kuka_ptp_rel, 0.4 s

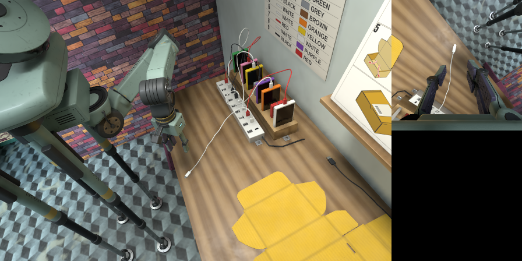R joints -33 106 62 133 59 98 24, 457 -191 155, -1 0 -100, -75 66 0, 45. Torso joints 597. Base. Camera 504 -717 798, 3 66 -75, 94 -28 -20

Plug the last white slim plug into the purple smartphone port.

PTP_REL {A1 3.20, A2 -5.94, A3 11.15, A4 3.74, A5 11.62, A6 -4.13, A7 8.45}
